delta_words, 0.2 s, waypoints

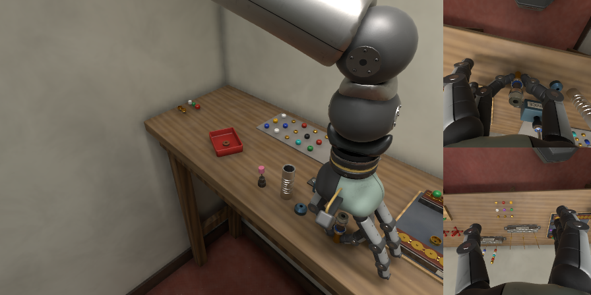R 422 186 -83, 0 100 0, -67 0 74, 126, tips 0 -75 145, 23 74 147, 0 74 147, -23 74 147. L 168 412 278, 5 100 -5, -72 7 69, 6, tips 0 14 144, 23 -79 144, 0 -10 146, -23 -80 144. Base. Camera 442, -5 61 79, 100 7 0

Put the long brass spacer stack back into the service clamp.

R right 0 L right 1 up 8 close 6t500492497i500501500m500514494r500500500 B500500500
